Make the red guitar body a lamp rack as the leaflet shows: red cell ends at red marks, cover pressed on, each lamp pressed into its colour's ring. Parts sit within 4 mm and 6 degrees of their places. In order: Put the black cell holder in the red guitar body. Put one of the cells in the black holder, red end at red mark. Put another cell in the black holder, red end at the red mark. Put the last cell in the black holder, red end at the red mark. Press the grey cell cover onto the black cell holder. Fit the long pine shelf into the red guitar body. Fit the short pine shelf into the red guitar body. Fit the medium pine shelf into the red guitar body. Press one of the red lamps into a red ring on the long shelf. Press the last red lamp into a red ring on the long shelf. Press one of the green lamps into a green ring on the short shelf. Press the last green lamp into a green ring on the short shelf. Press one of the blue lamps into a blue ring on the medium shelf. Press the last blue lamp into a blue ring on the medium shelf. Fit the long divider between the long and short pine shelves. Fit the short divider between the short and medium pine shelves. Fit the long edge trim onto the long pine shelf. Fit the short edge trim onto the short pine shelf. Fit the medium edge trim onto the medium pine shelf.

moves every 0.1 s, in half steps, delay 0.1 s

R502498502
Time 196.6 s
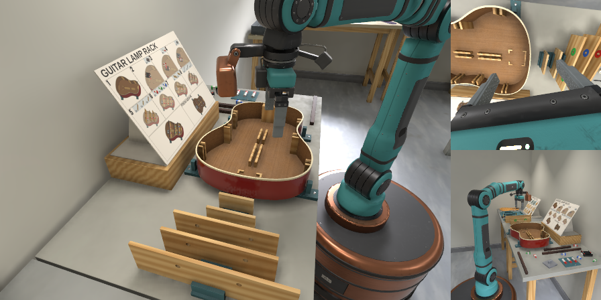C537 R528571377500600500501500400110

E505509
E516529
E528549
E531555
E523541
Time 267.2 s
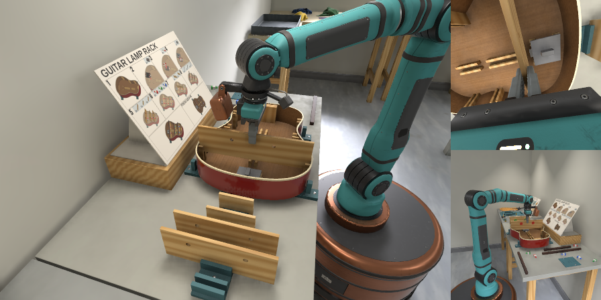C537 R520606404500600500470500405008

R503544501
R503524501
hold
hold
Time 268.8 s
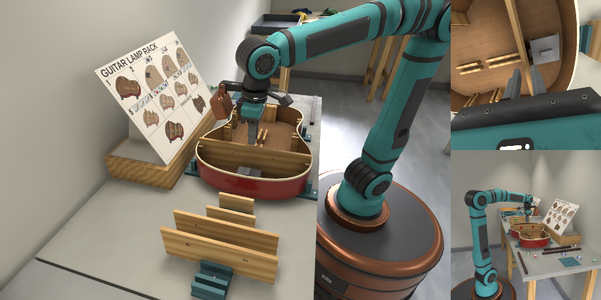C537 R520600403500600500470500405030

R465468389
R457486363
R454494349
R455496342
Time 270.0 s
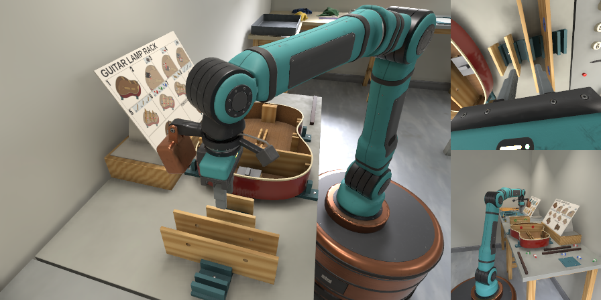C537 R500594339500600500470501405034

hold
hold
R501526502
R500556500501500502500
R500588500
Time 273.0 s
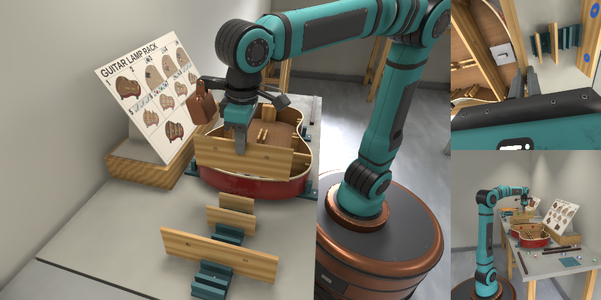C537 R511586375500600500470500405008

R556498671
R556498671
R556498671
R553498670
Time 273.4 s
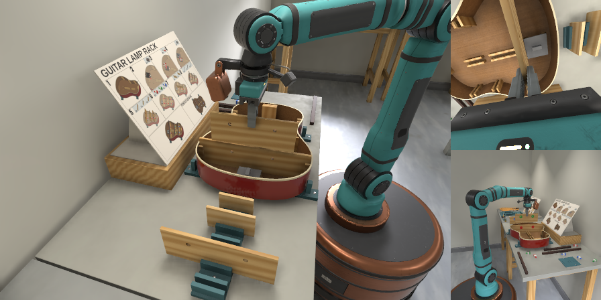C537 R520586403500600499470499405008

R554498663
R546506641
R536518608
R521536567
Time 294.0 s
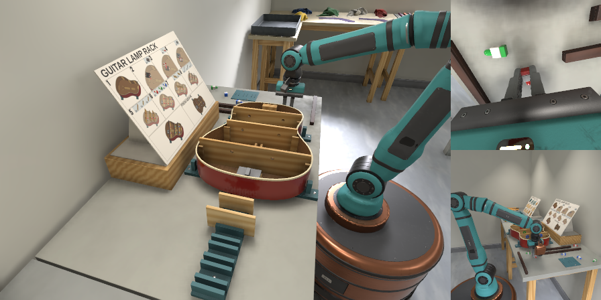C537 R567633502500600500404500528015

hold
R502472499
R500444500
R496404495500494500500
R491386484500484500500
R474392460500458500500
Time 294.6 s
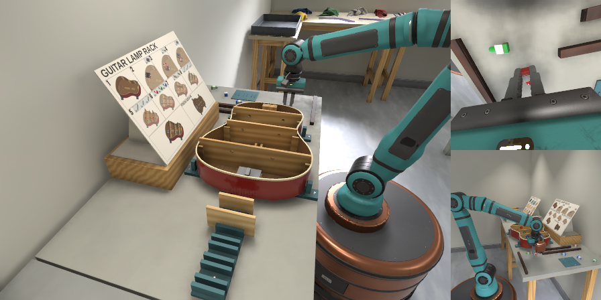C537 R566626502500600500404500528015

R459414436500432500500
R442440416500410498500
R435456403498398500500
R431464399498394500500
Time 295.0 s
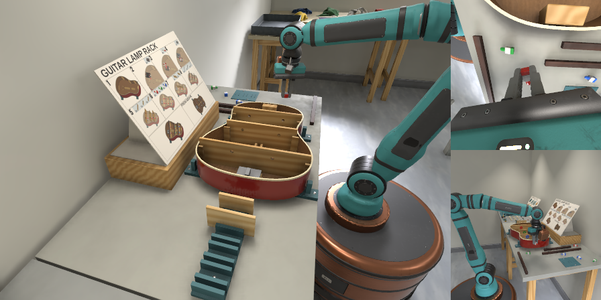C537 R561610493500600501400500495015

R431468396498392502500
R431468398497392501500
R431468397497392501500
R431468397497392500500
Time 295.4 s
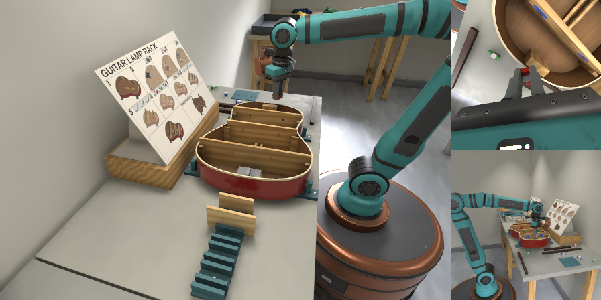C537 R549605476500600501421501438015

R431468395497392500500
R431468397498392501500
R431470398498392501500
R432468397498392501500
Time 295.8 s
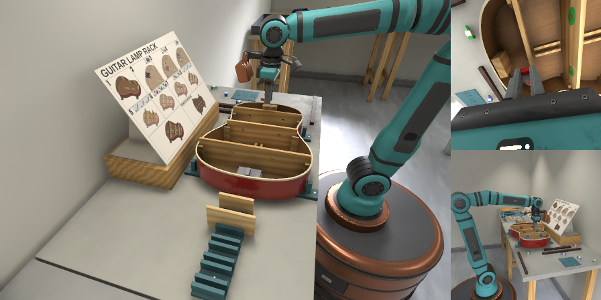C537 R537599459500600501473501404015

R429468395498392500500
R430468397498392500500
R431470398498392500500
R431470398498392499500
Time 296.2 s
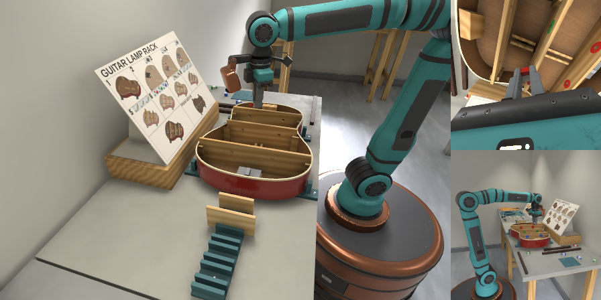C537 R525594442500600501535501406015

R432472397498394499500
R438488405498402499500
R445512417499414501500
R460552442498438501500
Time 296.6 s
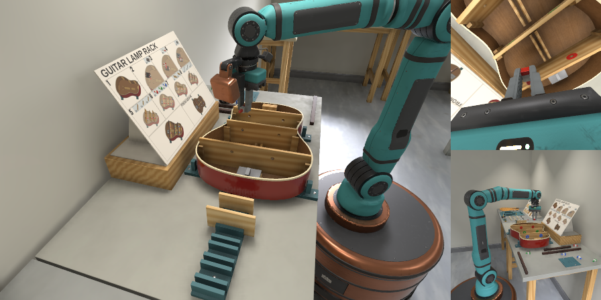C537 R514590425500600501582500443015

R475588465498462501500
R490610485
R498612494
R502594499
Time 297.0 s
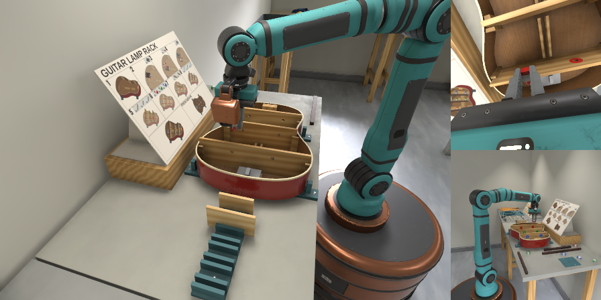C537 R508602417500600500595500469015

R503570501
R503540501
hold
hold
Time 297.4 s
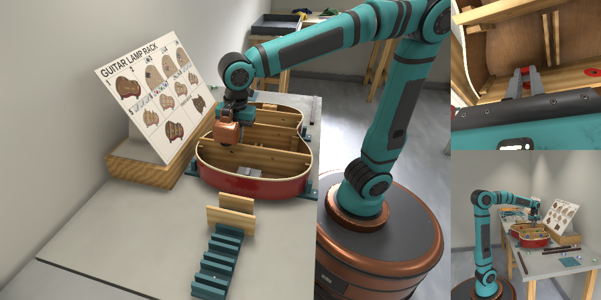C537 R508615417500600500595500469015

hold
R502498499500498500500
R501498496
R499500492
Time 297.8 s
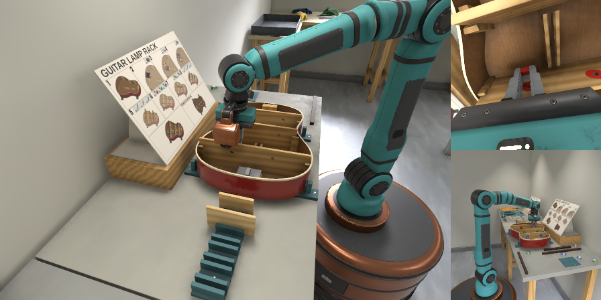C537 R508616417500600500595500470015

R498498488
R496498489
R498498486
R498498488
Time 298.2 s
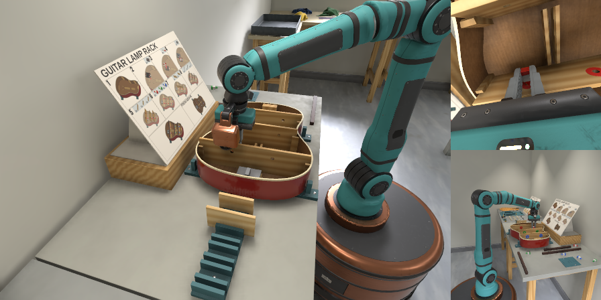C537 R507616415500600500595500470015

R498498486
R498498488
R496498487
R498498488
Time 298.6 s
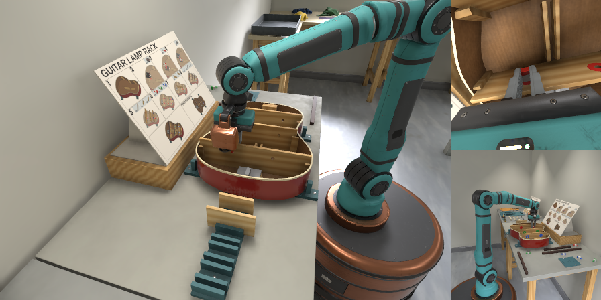C537 R507616413500600500595500470015

hold
R502498499
hold
hold
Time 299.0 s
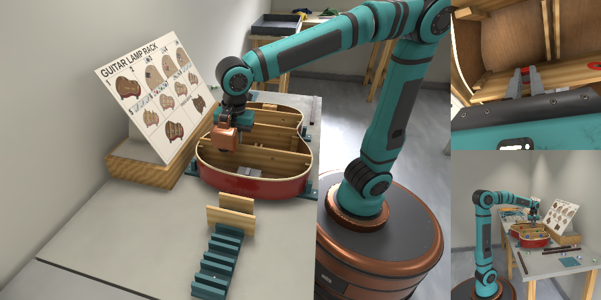C537 R507616413500600501595500470015

hold
R502498499
hold
R502498499500500500500
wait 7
R503498501500500500510
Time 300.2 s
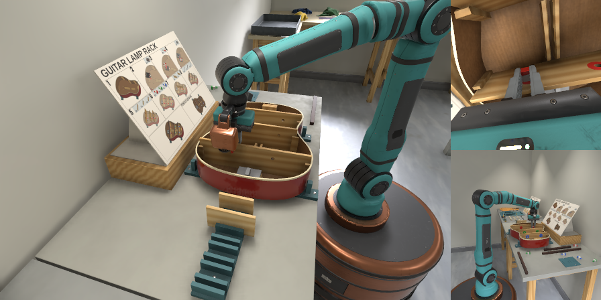C537 R507616413500600501595500470015

hold
hold
hold
hold
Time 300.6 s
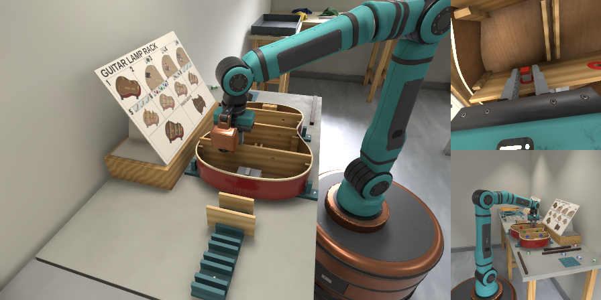C537 R507616413501600501595500470025

R501478502
R501452504
R507426523500514500500
R517414553504536499520
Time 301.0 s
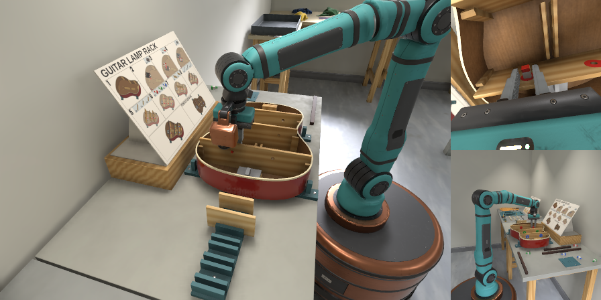C537 R507612413501600501595500470025

R528430592506564498500
R538456623509586494500
R546484643510602493500
R549498651510608490500
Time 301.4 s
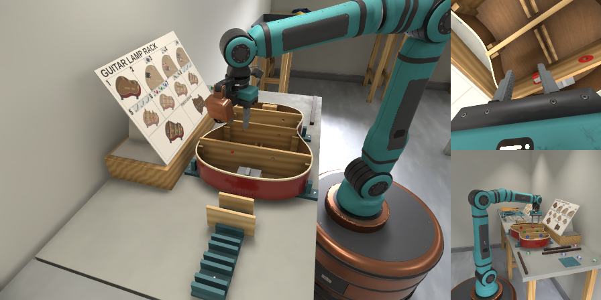C537 R511601428503600503578499437045

R551504653509610489500
R550504652506608489500
R551506650505608487500
R548506648503608486500
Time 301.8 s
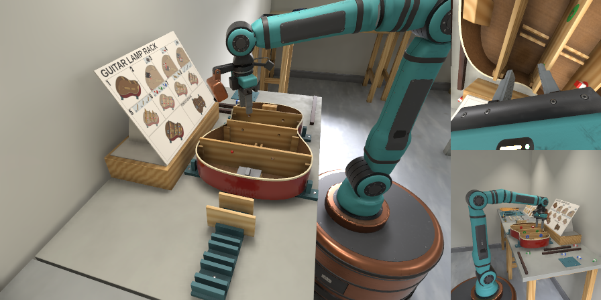C537 R519602454511599502525499403045

R541506645500610486500
R532506641500610488500
R515510631498610488500
R498512620496608489500
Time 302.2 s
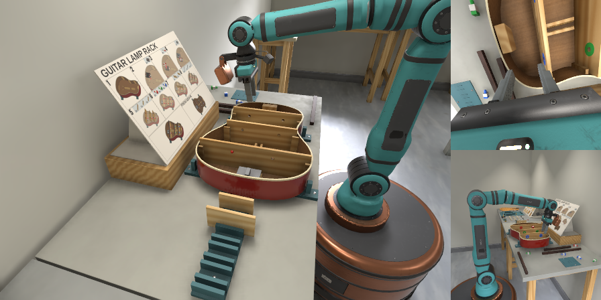C537 R526603478517598492462499408045

R475518609492608488500
R451520600491608491500
R427524588490608493500
R407528578490608493500
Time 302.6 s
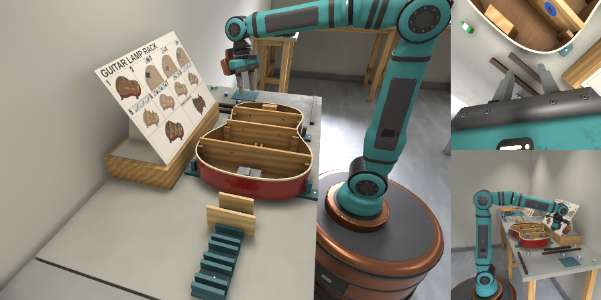C537 R521606496513596477414499448045

R384530567488608496500
R366534560490610499500
R353534553490610503500
R347534550490608504500
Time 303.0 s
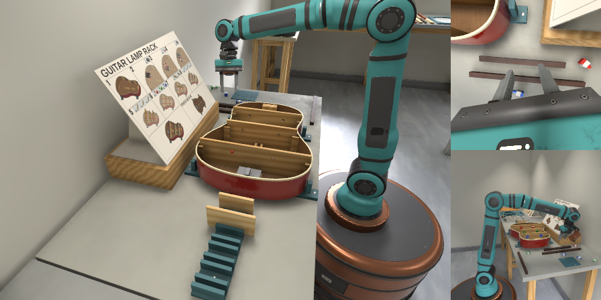C537 R501611508497594467400500510045

R346538548489604506500
R352546543490598508500
R382554529493576508500
R418558510498548507500
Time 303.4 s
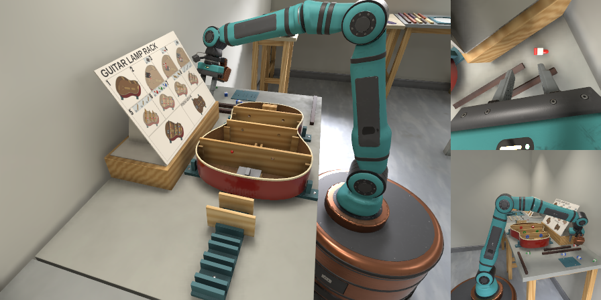C537 R476619516476592470423501564045

R458544496
R483524492500508503500
hold
hold
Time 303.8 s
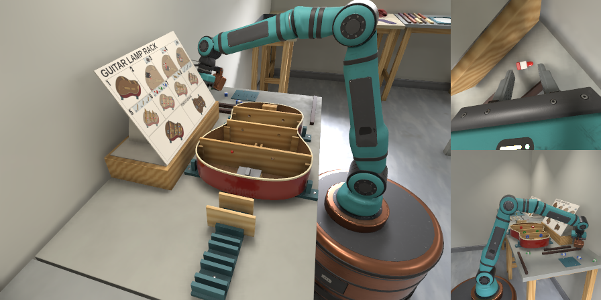C537 R467626517470591473434500575045

R503498497
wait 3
R501496496
hold
hold
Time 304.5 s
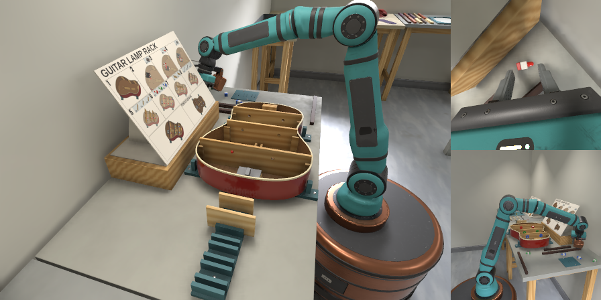C537 R468626516470591473434500575045

hold
R497512495
R494528489
R489538485501502499500
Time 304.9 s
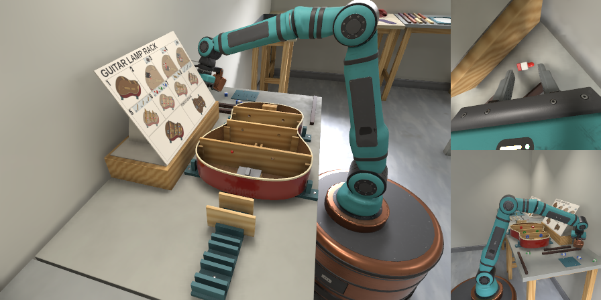C537 R467627516470591473434500575045

R489534488
R494518492
R498506496502500501500
hold
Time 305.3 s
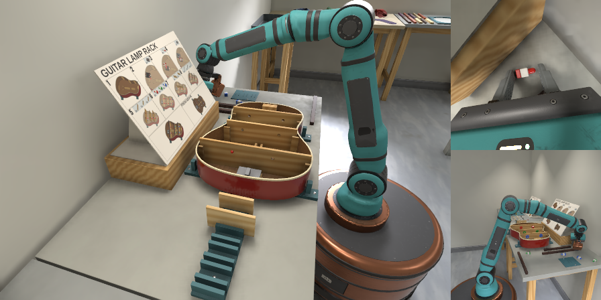C537 R465633514470592473434500576045

R501498498502500501482
R501498498500500500500
hold
hold
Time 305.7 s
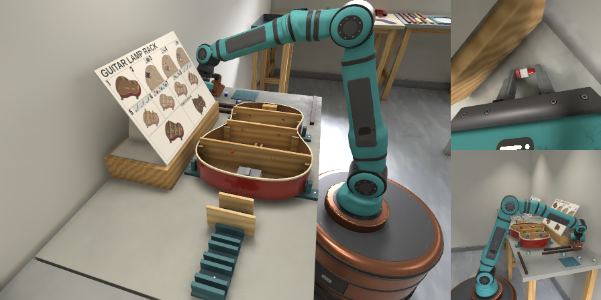C537 R465633514470592474434500575035

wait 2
R509478505500498500490
R515460510500492500500
R519454511500474500500
R517464508500450500500
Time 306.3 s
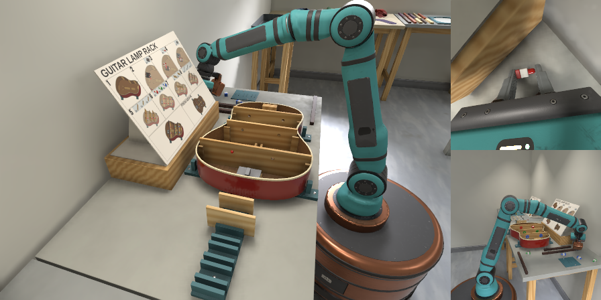C537 R466631515470592473433500575034

R514482502500424500500
R514492501500406500500
R514502500498406501500
R513510500498418501500
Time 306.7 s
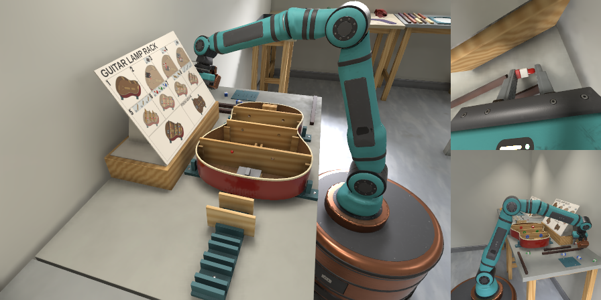C537 R469626516482592465411500546034

R509524501498444501500
R506532499500468500500
R504528500
hold
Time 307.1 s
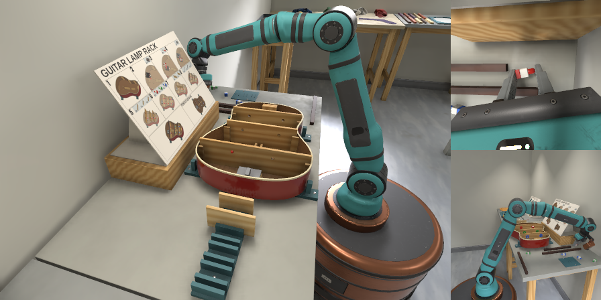C537 R470630516496591459400499508034

hold
hold
R500498498
R500502498
R500506498
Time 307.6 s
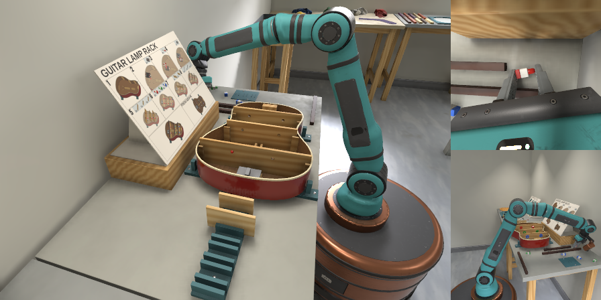C537 R470632516497591459400500507034

R502506498
R502504498
R502496498
hold
hold
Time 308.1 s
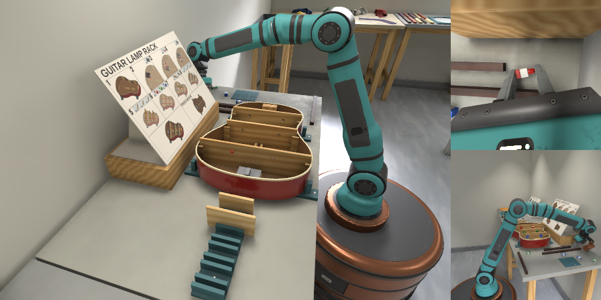C537 R470633516497591459400500507034

hold
hold
hold
R502498498500500500511
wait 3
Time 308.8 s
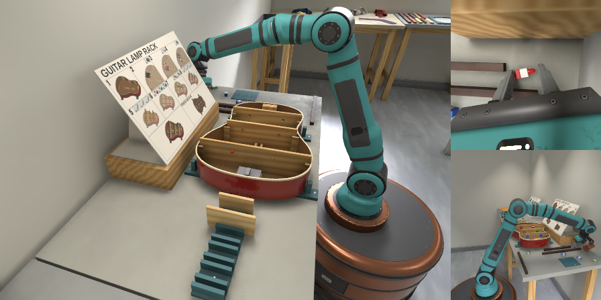C537 R470633516497591459400500507045

R502492500
R503470510
R505444522
R512424527502492500500
R522422523506478500480
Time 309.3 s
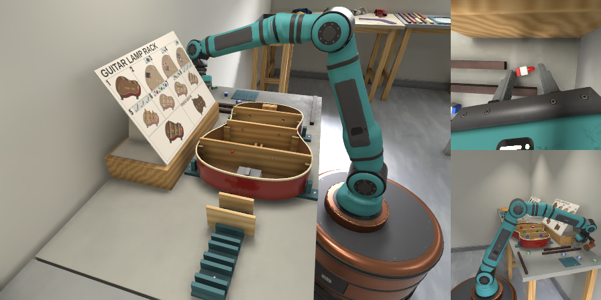C537 R470629518497591459400500507045

R540442502514452501500
R557466480520428503500
R572486463524408507500
R573496459527396508500
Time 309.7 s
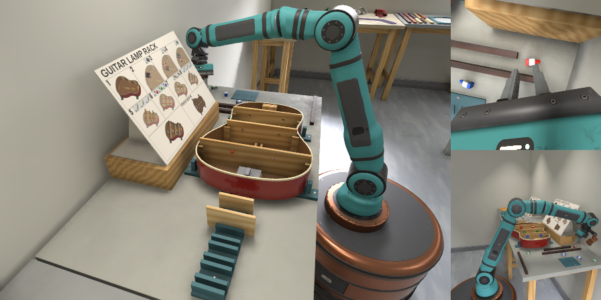C537 R475619520504594465401499485025

R554498466527392514500
R526498477524390518500
R485498494520390521500
R453500505517392522500
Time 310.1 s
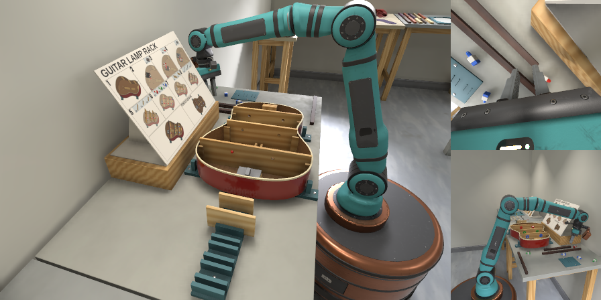C537 R485619514512598486428499430025

R436502515512402523500
R438508514508418520500
R455526511503444516500
R475542505502470510500
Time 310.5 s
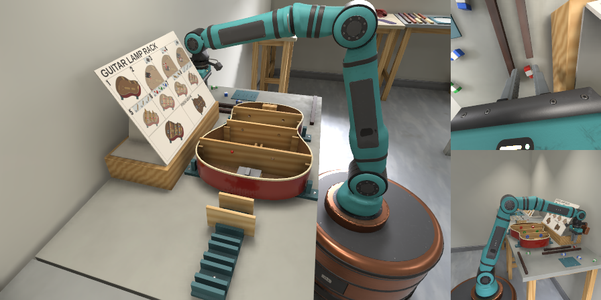C537 R476620516504600499479500402025

R490538501
hold
hold
hold
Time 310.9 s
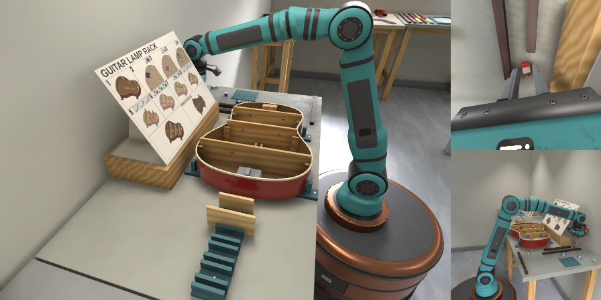C537 R473626516500600500493500400025

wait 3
R502496500
hold
hold
R502514500
R502530500
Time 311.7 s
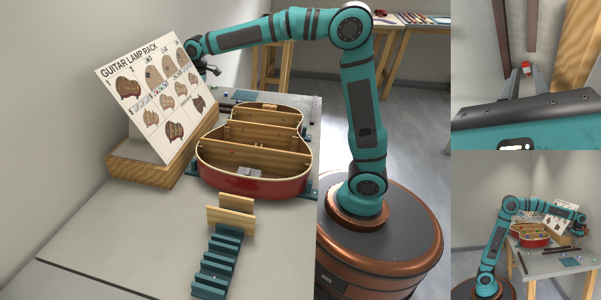C537 R473626517500600500492500400025

R502542500
R502538500
R502524498
hold
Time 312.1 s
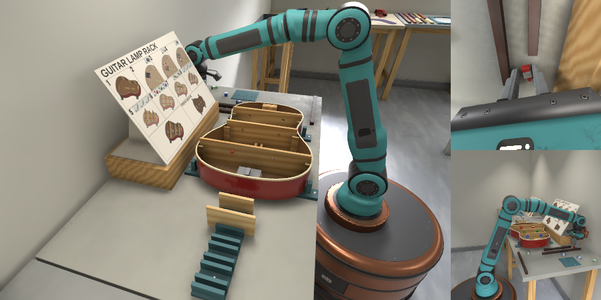C537 R473632517500600500492500400025

R502500498
R502496498500500500483
hold
hold
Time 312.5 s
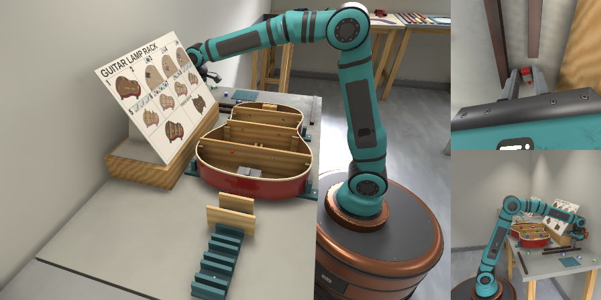C537 R473633517500600500492500400019

hold
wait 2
R502470500
R504440500
R508400497
